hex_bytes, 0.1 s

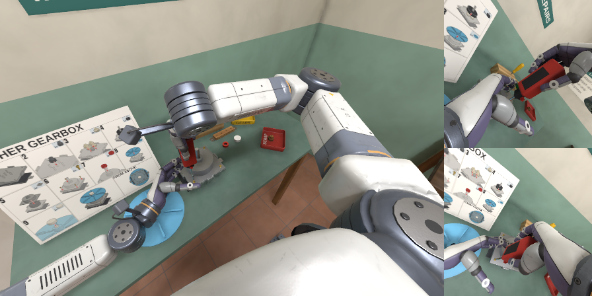R -112 357 312, 0 100 0, -47 0 89, 36, tips 15 21 124, 21 72 126, 4 72 125, -12 71 122, -28 68 109. L -99 430 293, 90 0 44, 44 0 -90, 96, tips 15 12 123, 21 -107 124, 4 -106 125, -13 -107 122, -28 -104 102. Base. Head -28 48. Camera 600, 0 74 67, 100 0 0

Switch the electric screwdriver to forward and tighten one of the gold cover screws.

800800800800800800C7A8008008008008008008008008008008008008008008007FF82B802800800800000800800800800800800800800800800800800800800800800800800800800
